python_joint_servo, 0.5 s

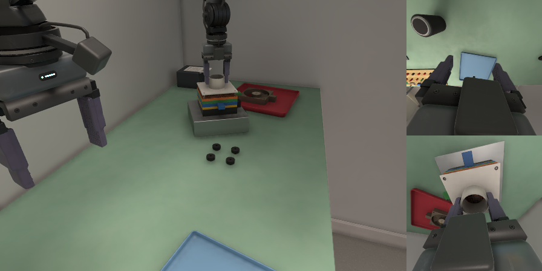R joints 83 48 -115 112 -64 -15 19, 386 -246 171, 0 0 -100, 75 67 0, 58. L joints -59 87 42 139 -80 -14 135, 251 390 269, 0 0 -100, 0 -100 0, 94. Torso joints 745. Base. Camera -56 527 453, 47 -73 -50, -84 -54 -2
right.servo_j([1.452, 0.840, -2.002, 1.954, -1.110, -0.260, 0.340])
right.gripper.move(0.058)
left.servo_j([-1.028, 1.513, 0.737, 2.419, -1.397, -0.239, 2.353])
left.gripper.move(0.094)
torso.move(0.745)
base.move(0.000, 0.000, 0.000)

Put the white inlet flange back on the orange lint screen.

right.servo_j([1.436, 0.834, -2.005, 1.939, -1.095, -0.268, 0.329])
right.gripper.move(0.048)
